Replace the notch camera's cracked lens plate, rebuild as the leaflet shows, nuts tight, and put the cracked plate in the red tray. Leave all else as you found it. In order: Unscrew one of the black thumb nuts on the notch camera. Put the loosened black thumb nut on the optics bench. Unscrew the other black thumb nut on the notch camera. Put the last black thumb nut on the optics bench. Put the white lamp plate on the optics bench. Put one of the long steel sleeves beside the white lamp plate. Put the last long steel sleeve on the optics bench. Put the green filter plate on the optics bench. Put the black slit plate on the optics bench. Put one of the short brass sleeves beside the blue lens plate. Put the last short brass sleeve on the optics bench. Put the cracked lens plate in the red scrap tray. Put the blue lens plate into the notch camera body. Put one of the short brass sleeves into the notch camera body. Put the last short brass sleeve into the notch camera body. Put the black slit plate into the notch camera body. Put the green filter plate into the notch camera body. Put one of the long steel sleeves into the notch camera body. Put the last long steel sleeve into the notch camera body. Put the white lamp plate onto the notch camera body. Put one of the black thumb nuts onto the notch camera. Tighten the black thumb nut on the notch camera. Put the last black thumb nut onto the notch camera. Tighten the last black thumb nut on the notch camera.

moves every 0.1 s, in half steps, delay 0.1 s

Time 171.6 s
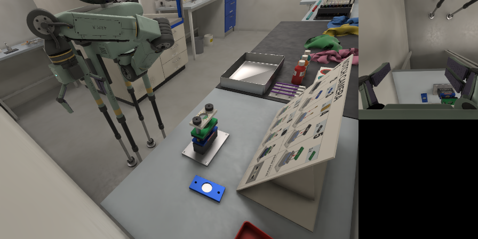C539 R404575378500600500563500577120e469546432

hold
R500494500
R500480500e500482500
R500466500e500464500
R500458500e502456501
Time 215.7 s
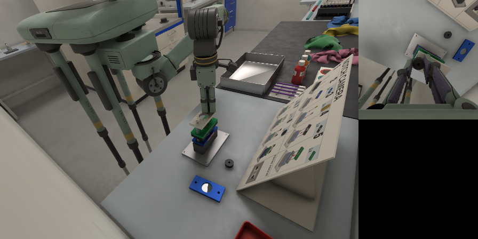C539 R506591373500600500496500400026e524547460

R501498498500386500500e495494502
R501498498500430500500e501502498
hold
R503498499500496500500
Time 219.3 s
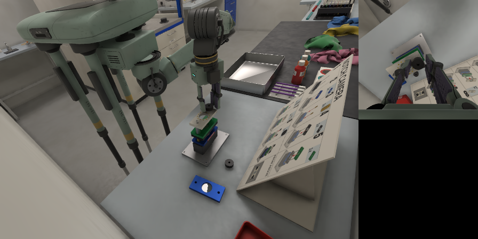C539 R506590373500600500595500530033e531558455

hold
hold
R500502500500500500495
R500502500500492500500
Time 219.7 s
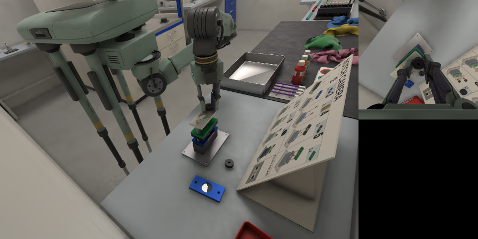C539 R506590373500600500598500518027e532560454

R500500500500450500500
R502500501500404500500e464440531
R502500501500384500500
R500500500500378500500e465448522
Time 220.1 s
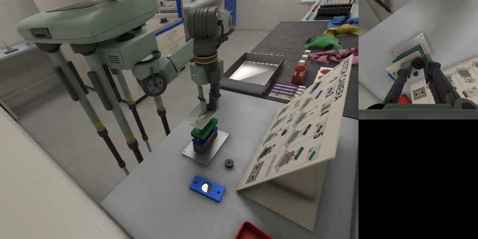C539 R506590373500600500586501550026e528554457

R500500500502378501500e484476508
R500500500502378501500e495492502
R500500500500380500500e497496501
R500500500500378500500e495492502
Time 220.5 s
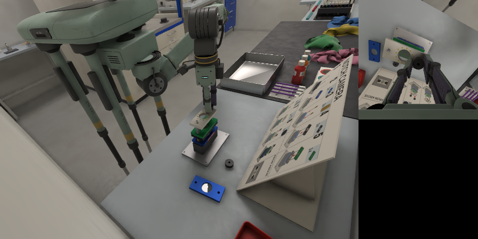C539 R506590373500600500504500600026e523547460

R500500500500378500500e503502499
R500500500500376500500e503504497
R500500500500380500500e500500500
R498500499500378500500e496494500
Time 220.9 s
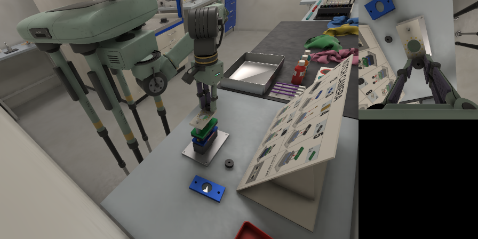C539 R506590373500600500432500573026e523547460

R498500499500380500500e498496499
R498500499500380500500e500498500
R501500498500378500500e500500500
R501500498500380500500e503504497
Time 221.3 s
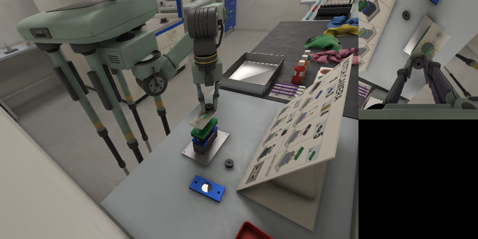C539 R506590373500600500400500492026e523546460

R501500498500378500500e503504497
R501500498500380500500e502502501
R501500498500380500500e497496501
R501500498500378500500e497494503
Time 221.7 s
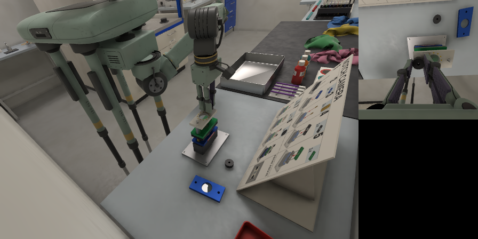C539 R506590373500600500444500417026e523546460

R501500498500376500500e503504499
R501500498500380500500e503504499
R501500498501380498500e497494503
R503500499501384498500
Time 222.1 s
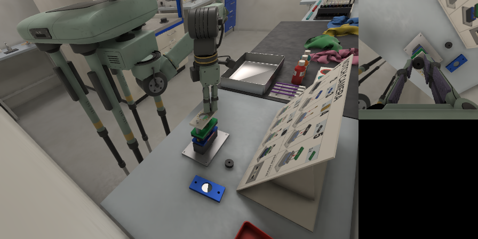C539 R506590373499600500528500404026e523546460

R503500499500428500500
R502500501500472500500e490486504
hold
hold
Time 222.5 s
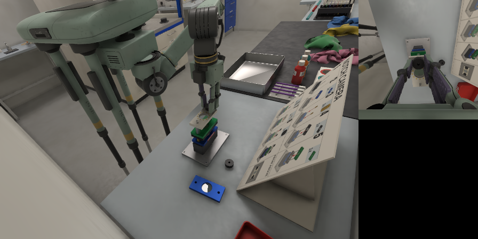C539 R506590373500600500574500433026e519541461

R500500500
hold
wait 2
R500500500500500500510
R500500500500500500508
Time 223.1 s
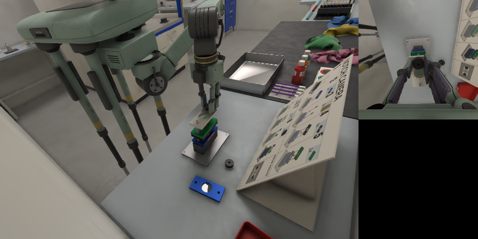C539 R506590373500600500574500433026e520542461

hold
hold
R500500500500502500500
R500500500500540500500
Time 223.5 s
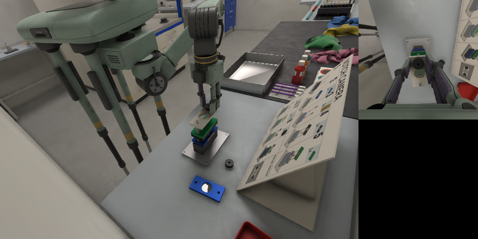C539 R506590373500600500574500433034e520542461

R502500501500586500500
R502500501500612500500e552574474
R500502500500618500500
R500502500501620498500e525536482
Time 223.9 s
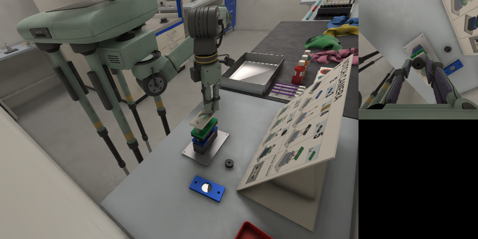C539 R506590373500600500521500402034e526551458

R500500500501622498500e503504497
R500498500500620500500e497494501
R500500500500620500500e499500502
R500502500500618500500e497496501
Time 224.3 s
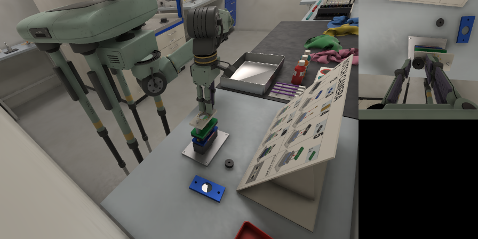C539 R506590373500600500437500422034e530556456

R500500500500622500500e497498501
R500498500500620500500e499498502
R500500500500620500500e500500500
R500500500500622500500e503504499
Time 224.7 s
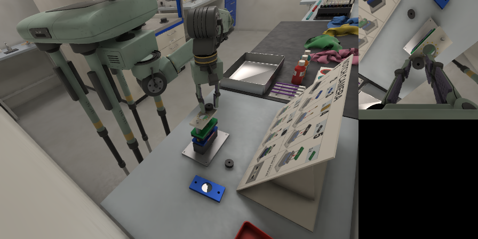C539 R506590373500600500400500499034e529555456

R500500500500622500500e503506499
R500500500500620500500e501502498
R500500500500622500500e500500500
R500500500500620500500e497496501
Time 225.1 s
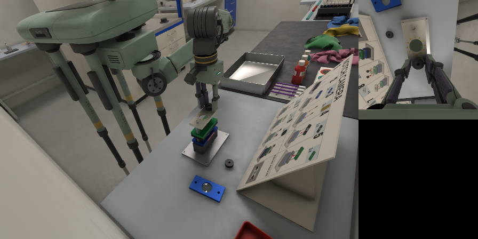C539 R506590373500600500437500577034e530556456

R500500500500622500500e497496501
R500500500500618500500e500500500
R500500500500620500500e501500498
R500500500500620500500e501502498
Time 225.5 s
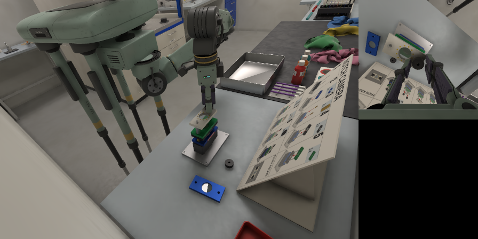C539 R506590373500600500520500598034e530556456

R500500500500622500500e502502496
R500500500500620500500e502502496
R500500500500618500488e502502496
R500502500500584500500e498498499
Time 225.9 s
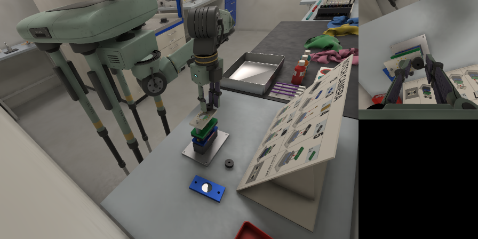C539 R506590373500600500588500547034e530556456

R500500500500536500500
hold
hold
hold
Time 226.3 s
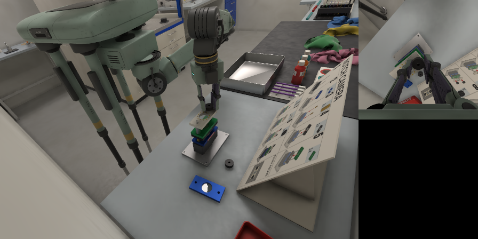C539 R506590373500600500598500522027e530556456

R500500500500496500495
R500498500500460500500
R500498500500412500500e463442526
R500498500500384500500e462442525
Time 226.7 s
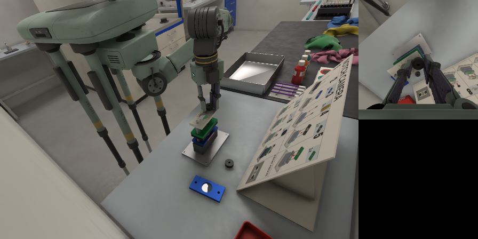C539 R506590373499600500591501541026e529555457

R500498500501378498500e478466512
R500498500500380500500e490486503
R500498500500378500500e493490501
R500498500500378500500e496494500
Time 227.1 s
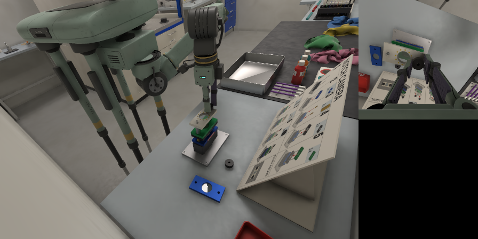C539 R506590373500600500525500597026e523547460

R500498500500380500500e501502498
R500498500500378500500e503504497
R500498500500376500500e503502499
R500498500500376500500e500498500
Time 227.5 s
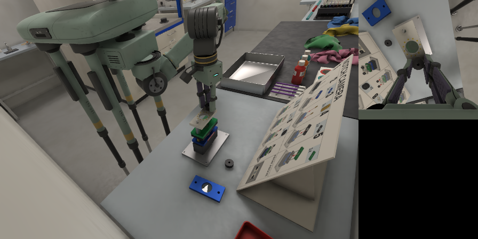C539 R506590373500600500440500580026e523546460

R500498500500380500500e500498500
R500498500500378500500e499498502
R500498500500378500500e503504499
R500498500500380500500e503504499
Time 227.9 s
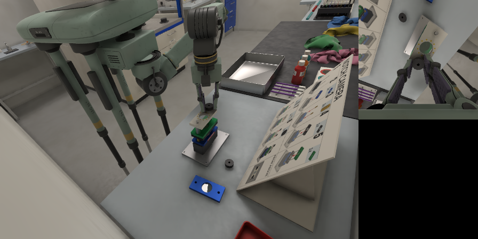C539 R506590373500600500400500492026e523546460

R500498500500380500500e499498502
R500498500500378500500e497494503
R500498500500376500500e496494505
R500498500500380500500e500500500
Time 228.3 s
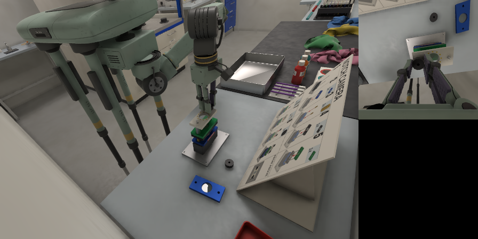C539 R506590373500600500444500417026e523546460

R500498500500378500500e502504501
R500498500500380500500e502502501
R500498500500376500500e499500502
R500498500500378500500e499498502
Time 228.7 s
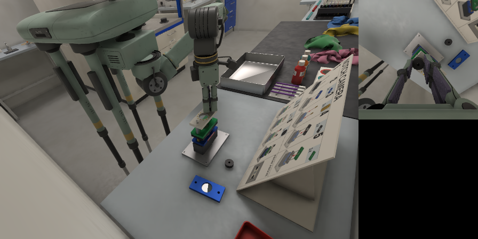C539 R506590373500600500518500402026e523546460

R500498500500380500500e484478507
R500498500500420500500
R500498500500468500500
hold
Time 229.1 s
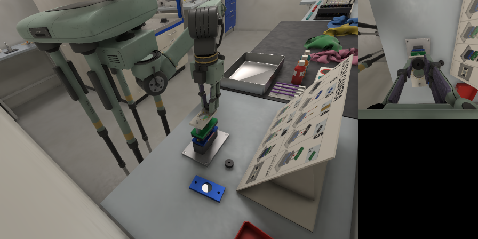C539 R506590373500600500578500437026e520542461

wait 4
R500496500
hold
hold
R500496500500500500510
R500496500500500500508
hold
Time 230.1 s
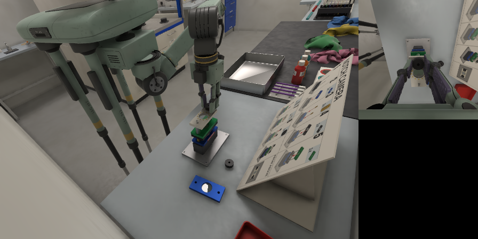C539 R506590373500600500578500437028e520542461

hold
R500502500500518500500
R500500500500564500500e532542485
R500500500500604500500
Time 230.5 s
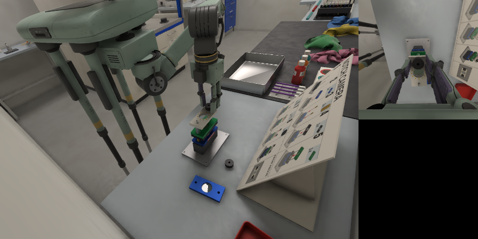C539 R506590373500600500575500433035e520543461

R500502500500618500500
R500502500501622498500e532550474
R500500500501620498500e513520488
R500500500500622500500e503506497
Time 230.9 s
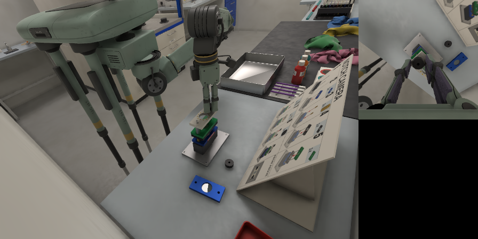C539 R506590373500600500503500400035e529555456

R500500500500622500500e500500500
R500500500500622500500e501502498
R500500500500622500500e501502498
R500500500500622500500e501502498
